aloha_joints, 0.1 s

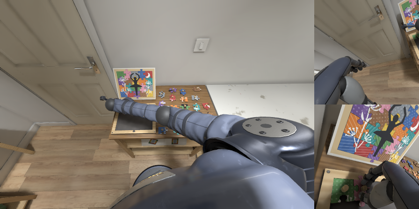R joints 47 -6 -61 48 -2 -88 103, 619 -41 32, 5 -2 -100, 61 -79 5, 16, tips 15 31 124, 23 61 126, 7 63 125, -10 40 65, -22 39 58. L joints 48 117 -36 143 89 -55 42, 351 356 385, 0 0 -100, -100 0 0, 96, tips 15 12 123, 21 -106 124, 4 -106 125, -13 -107 122, -28 -104 102. Torso joints 796. Base. Head -26 54. Camera 116 -32 698, 53 -26 -81, -44 -90 0
[0.839, 2.041, -0.636, 2.490, 1.546, -0.958, 0.730, 1.00, 0.015, 0.012, 0.123, 0.021, -0.106, 0.124, 0.004, -0.106, 0.125, -0.013, -0.107, 0.122, -0.028, -0.104, 0.102, 0.818, -0.100, -1.061, 0.844, -0.032, -1.540, 1.798, 0.17, 0.015, 0.031, 0.124, 0.023, 0.061, 0.126, 0.007, 0.063, 0.125, -0.010, 0.040, 0.065, -0.022, 0.039, 0.058, 0.796, 0.000, 0.000, 0.000, -0.451, 0.943]

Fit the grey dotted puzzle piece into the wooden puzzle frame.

[0.839, 2.040, -0.634, 2.490, 1.546, -0.960, 0.731, 1.00, 0.015, 0.012, 0.123, 0.021, -0.106, 0.124, 0.004, -0.106, 0.125, -0.013, -0.107, 0.122, -0.028, -0.104, 0.102, 0.853, -0.062, -1.119, 0.919, 0.044, -1.596, 1.813, 0.23, 0.015, 0.028, 0.124, 0.023, 0.065, 0.126, 0.007, 0.066, 0.125, -0.010, 0.041, 0.065, -0.022, 0.039, 0.059, 0.796, 0.000, 0.000, 0.000, -0.451, 0.942]
